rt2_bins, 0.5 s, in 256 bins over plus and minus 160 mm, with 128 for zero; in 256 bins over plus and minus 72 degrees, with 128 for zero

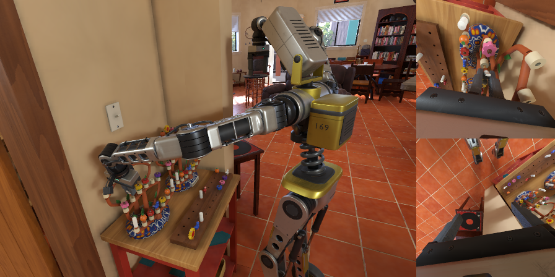R 327 -97 1329, 0 0 -100, 0 100 0, 110. L 410 606 962, 28 -25 -93, 89 42 15, 14. Base. Camera -334 864 1456, 68 -62 -38, -69 -72 -6

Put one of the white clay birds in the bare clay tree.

0 128 128 128 128 128 128 0 128 128 123 128 128 128 230 128 128 128
